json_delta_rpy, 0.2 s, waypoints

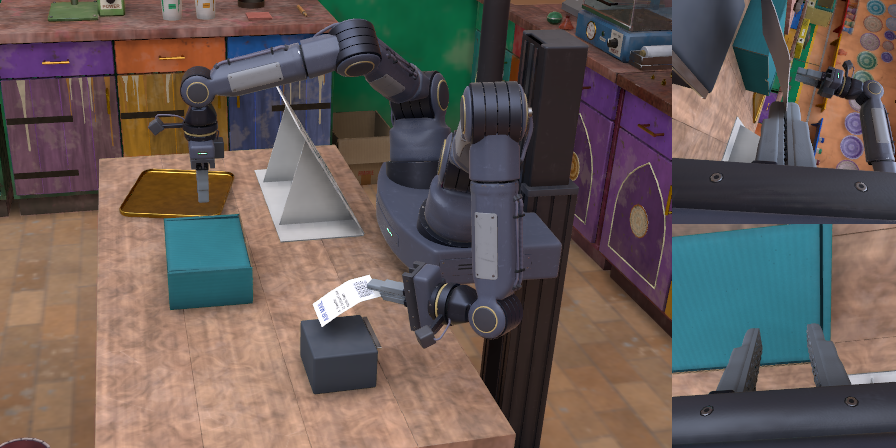R 559 -9 161, 0 0 -100, 2 -100 0, 36. L 283 405 150, 71 -70 -13, 20 1 98, 0. Base. Camera 596 1724 923, -16 -89 -44, -99 17 2

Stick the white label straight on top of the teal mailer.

{"right": {"position": {"x": 0.4, "y": 0.1, "z": -0.3}}, "left": {"position": {"x": 31.9, "y": -46.4, "z": 6.1}, "rotation": {"roll": 0.0, "pitch": 0.1, "yaw": -0.5}}}
